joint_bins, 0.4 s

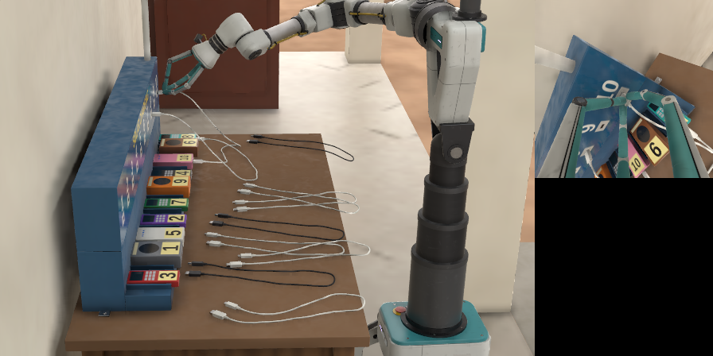R joints 78 62 -88 98 41 -46 -121, 789 -394 213, 76 -3 -64, -64 3 -77, 4, tips 0 -1 195, 12 4 198, -11 5 198. Torso joints 377. Base. Camera 671 2198 1052, -7 -91 -40, -100 7 0

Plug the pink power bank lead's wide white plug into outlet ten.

129 128 127 127 129 129 127 12 128 128 128 128 128 127 128 128 128 128 128 128 128
